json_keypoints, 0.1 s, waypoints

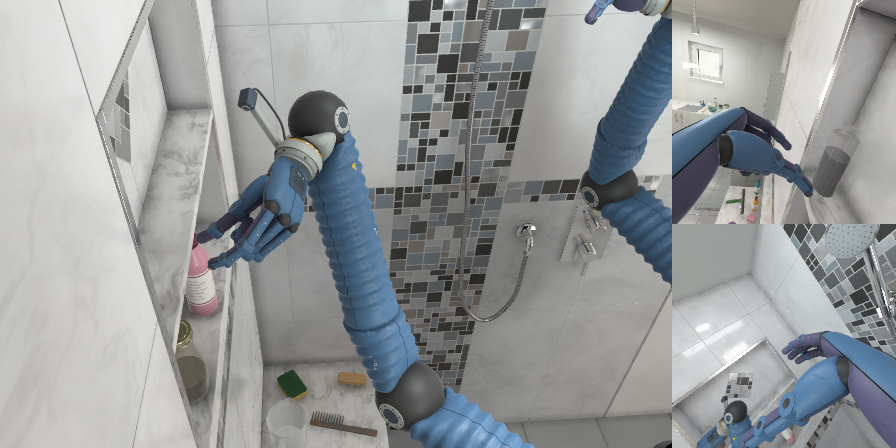R 600 -125 1903, 30 95 -6, 94 -29 18, 116, tips 15 -27 139, 23 111 142, 6 111 142, -11 112 137. L 732 456 1719, 29 82 -50, 88 -44 -19, 35, tips 15 -1 143, 15 -68 142, 7 -34 80, -9 -31 70. Camera 244 771 2263, 50 -56 -67, -75 -66 -1
{"right": {"points": [563.9, -239.5, 1911.0, 536.0, -105.9, 1890.9, 664.2, -144.9, 1915.6], "thumb": [15.0, -27.0, 138.7], "index": [23.0, 110.7, 142.2], "middle": [6.1, 111.0, 142.1], "ring": [-10.5, 111.5, 137.5]}, "left": {"points": [697.1, 358.3, 1778.2, 756.5, 444.3, 1713.2, 708.3, 468.2, 1723.9], "thumb": [15.1, -1.3, 143.3], "index": [15.1, -68.0, 142.3], "middle": [6.9, -34.3, 80.2], "ring": [-8.5, -31.3, 70.3]}}

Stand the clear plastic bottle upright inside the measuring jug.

{"right": {"points": [563.9, -239.6, 1911.0, 536.0, -106.0, 1890.7, 664.1, -144.9, 1915.6]}, "left": {"points": [705.4, 368.3, 1845.1, 752.0, 463.2, 1784.8, 714.5, 477.6, 1792.2], "thumb": [14.9, -14.7, 144.6], "index": [15.1, -64.5, 142.3], "middle": [6.9, -33.8, 80.3], "ring": [-8.8, -31.0, 71.1]}}
